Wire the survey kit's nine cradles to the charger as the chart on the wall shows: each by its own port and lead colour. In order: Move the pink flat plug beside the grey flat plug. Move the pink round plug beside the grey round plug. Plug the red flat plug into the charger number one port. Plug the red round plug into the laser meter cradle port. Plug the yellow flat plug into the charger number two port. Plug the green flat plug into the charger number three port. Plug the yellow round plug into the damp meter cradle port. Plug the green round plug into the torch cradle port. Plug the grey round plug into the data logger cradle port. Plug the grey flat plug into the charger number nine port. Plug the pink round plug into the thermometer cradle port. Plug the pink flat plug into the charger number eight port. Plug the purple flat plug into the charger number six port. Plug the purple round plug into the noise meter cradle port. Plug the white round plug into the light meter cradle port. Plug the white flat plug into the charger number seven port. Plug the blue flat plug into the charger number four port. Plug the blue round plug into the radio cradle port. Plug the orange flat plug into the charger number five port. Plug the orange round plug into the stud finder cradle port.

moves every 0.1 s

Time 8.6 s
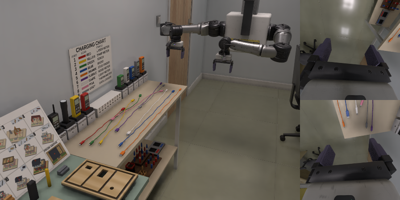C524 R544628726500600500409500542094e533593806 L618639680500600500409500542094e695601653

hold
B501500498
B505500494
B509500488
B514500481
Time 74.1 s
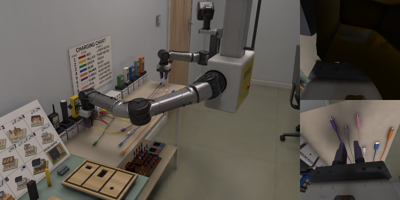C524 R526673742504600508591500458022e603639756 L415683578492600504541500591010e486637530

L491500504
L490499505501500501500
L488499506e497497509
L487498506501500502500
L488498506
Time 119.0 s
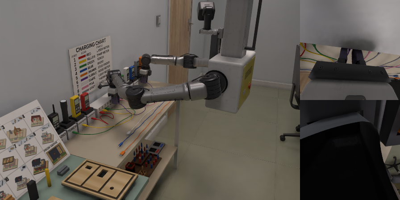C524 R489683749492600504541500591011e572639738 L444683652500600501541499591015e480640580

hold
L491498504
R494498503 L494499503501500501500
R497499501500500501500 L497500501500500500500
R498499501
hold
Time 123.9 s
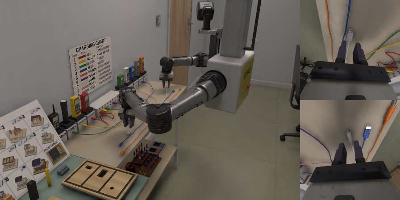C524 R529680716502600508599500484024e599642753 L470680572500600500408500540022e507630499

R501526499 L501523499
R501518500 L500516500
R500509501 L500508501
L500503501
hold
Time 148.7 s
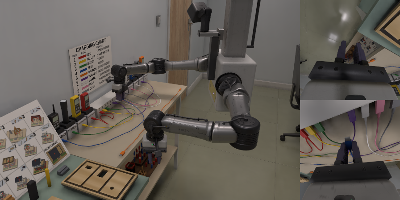C524 R453672642501600500551500586015e514636696 L503671484501600501400501509024e581625462

R470530477500489501500
R477526489500494502500
R484518499
R491509503
R497503502500500500500
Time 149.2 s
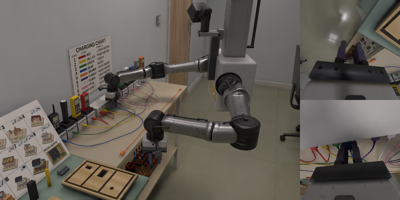C524 R442683637500600500542500591015e511638681 L503671484501600501400501509024e581625462

hold
hold
R497500501
R494500502
R493500503
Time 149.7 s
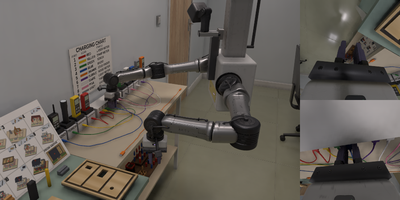C524 R441683637500600500541500591015e511638679 L503671484501600501400501509024e581625462

R492499504
R490498505501499501500
R488498505501500502500
R487498505
R488498505
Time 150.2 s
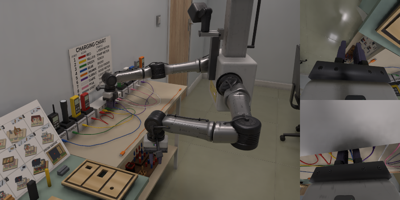C524 R438683639501600500541500591015e511636675 L504672484501600501400501509024e582625462

R490498504
hold
hold
R491498504
R494499503
R497499501500500501500
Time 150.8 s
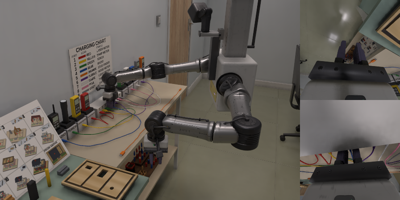C524 R438684639500600500541499591015e511636675 L504672484501600501400501509024e581625462

hold
hold
hold
R499499500500500500500
hold
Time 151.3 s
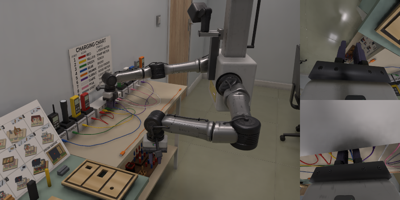C524 R438683639501600500541499591015e511637675 L503671484501600501400501509024e581625462

hold
hold
R500500500
hold
hold
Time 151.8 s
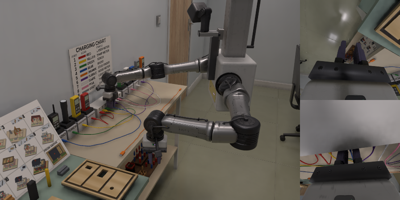C524 R438683639501600500541499591015e511637676 L503671484501600501400501509024e581625462

hold
R500500500500500500510
R500500500500500500507
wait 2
R500498499
R502492498
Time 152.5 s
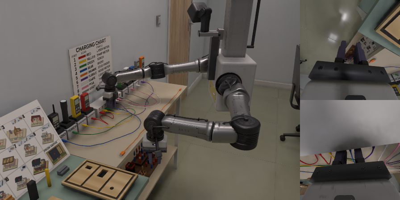C524 R439683639501600500541499591022e511637676 L503671484501600501400501509024e581625462

R507485499500501501500
R518481505500505501500
R529482514501509500500
R540490526501515500500
R546497534501520500500
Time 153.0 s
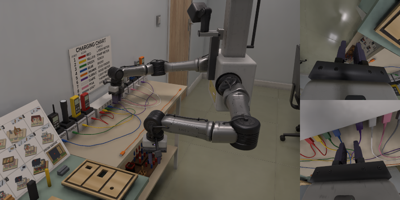C524 R450675643499600501553499585022e514638694 L503671484501600501400501509024e582625462

R549501538501522500500e522510561
R549501538501522500500
R549501538501522500500
R549501537501522500500e530506548
R549502537501522500500e532494548
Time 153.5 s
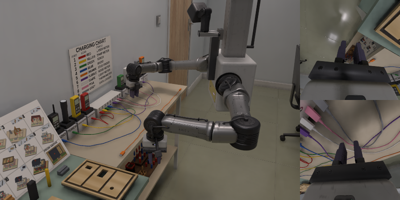C524 R473675661498600504579499561022e528643724 L503671484501600501400501509024e582625462

R549501538501522500500e534492545
R549501538501522499500e538496543
R548501537501521499500
R548501537502522500500
R548501537502522500500
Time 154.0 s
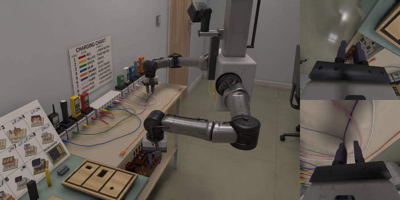C524 R502675683499600507598499521022e549640746 L503671484501600501400501509024e582624462

R546501536501520500500
R541501532501518500500
R530501523501514500500
R519500514500509500500
R508500506500504499500
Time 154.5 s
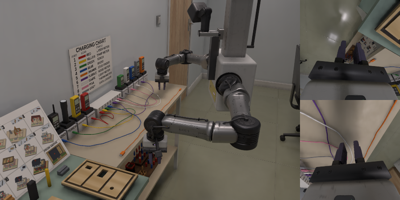C524 R521676697500600508600500493022e569636758 L503671484501600501400501509024e582624462

R502500502
hold
hold
B500500498
B500500489
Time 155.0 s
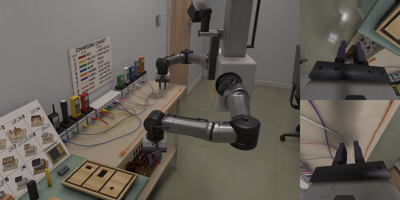C524 R522676697501600509600499492022e570636758 L503671484501600501400501509024e581624462

B500500473
B500500456
B500500443
B500500435
B500500434
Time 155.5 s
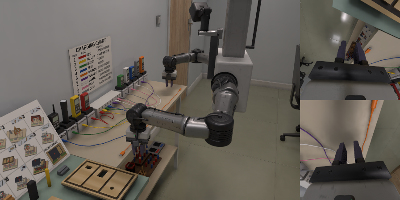C524 R537676711503600508597499475022e595636763 L483671504501600501403501526024e557625469

B500500438
B500500449
B500500464
B500500482
hold
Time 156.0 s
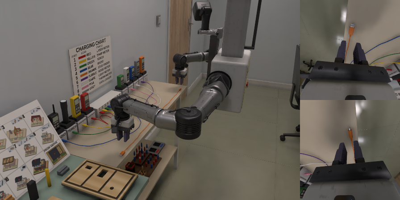C524 R554676722504600508592500460022e620636764 L467671526501600500409501541024e534625480

hold
hold
hold
hold
R501507500 L500509500
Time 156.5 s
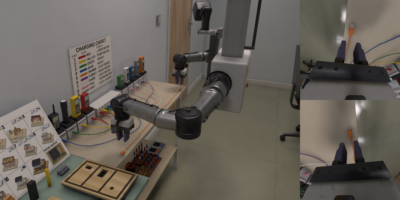C524 R554676722504600508592499460022e619636764 L467671526501600500409501541024e534624480

R501515499500501500500 L499520500
R502523499 L499532500
R502527500500501501500 L499538501500500501500
R501525500 L499533501
R501518501 L500523500
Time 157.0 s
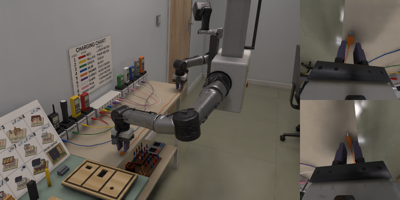C524 R555687721504600508591500458022e621640763 L466687526500600500409500541024e533627480

R500509501 L500512500
R500503500
L500500500
hold
R500500500500500500478 L500499500500500500476
hold
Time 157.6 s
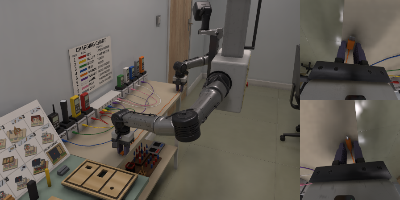C524 R555690721503600508591500458020e621641763 L466690526500600500409500541024e533628481

L500500500
hold
hold
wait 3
R499494500 L500492502
R498487501 L499483505500501500500
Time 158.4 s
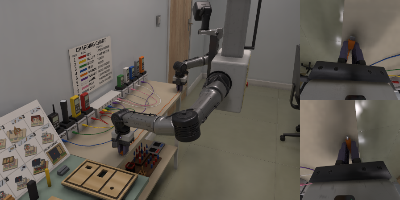C524 R555689721503600508591500458011e621640763 L466689526500600500409500541015e533628481

R493478503 L495474513500504500500
R488473506500499500500 L490471524500508500500
R479477512500491500500 L482478538500514500500
R472485518500482500500 L476489550500520500500
R465492524501477499500 L474495556500524500500
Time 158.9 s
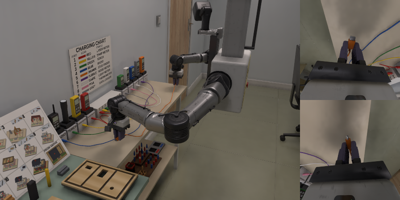C524 R546678726503600508596500471011e616638763 L460677542500600500419500559015e522634489

R461494527501476500500e478497498 L473495556500524500500e458517541
R459495527500475500500 L473495555500524500500e460512544
R459495527500474501500 L474495556500524501500
R459496528500474501500 L478497557500524501500
R460496528500475501500 L482498558500525500500
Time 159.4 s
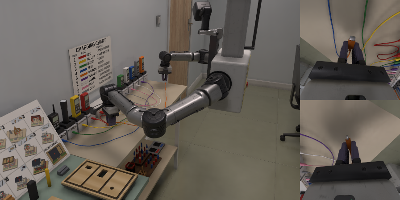C524 R525675741499600508599499517011e603637761 L446675572500600500453500588015e501642513

R464497526501475501500 L486499559500525500500
R469499524501474501500 L490500561500524501500
R477502523501473500500 L497501560500523501500
R484505523500473500500 L502503560500522500500
R489507521500473500500 L507505560500521500500
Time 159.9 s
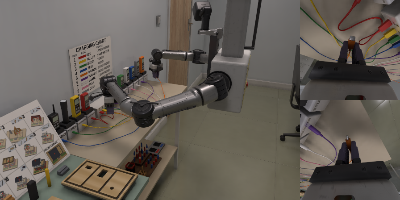C524 R510675754496600506579500561010e593637759 L443675604500600500496500600015e490644540

R492507519501474501500 L510505560500521500500e491498545
R493507517501474501500 L513505560500522500500
R493508515500475500500 L513506558501522500500
R490510514500481500500 L508509552501519500500
R488513514500489500500e488501495 L502511544500515501500
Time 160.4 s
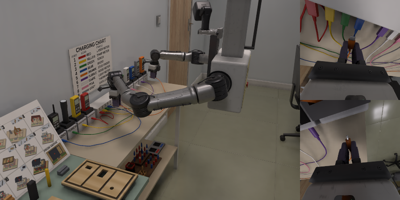C524 R506679763493600504545500589010e590638757 L449679635501600500534500594015e487644565

R488513510e488501495 L495513529500509501500
R490510506 L490513515
R494505502 L492508504
hold
R500500500
